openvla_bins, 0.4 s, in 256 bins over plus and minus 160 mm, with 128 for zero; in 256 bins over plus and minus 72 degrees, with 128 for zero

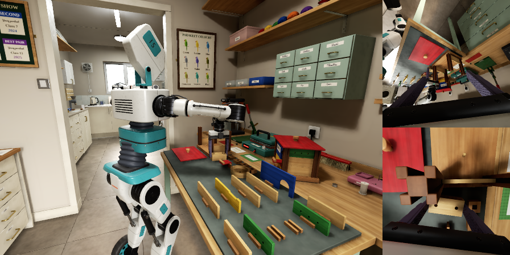R 183 183 1152, 1 98 20, 98 -4 17, 100. L -131 -139 1419, 67 73 -16, 42 -18 89, 128. Base. Camera 1240, 0 -98 -20

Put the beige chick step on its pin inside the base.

128 58 114 128 128 128 178 128 128 128 128 128 128 255 128 128 128
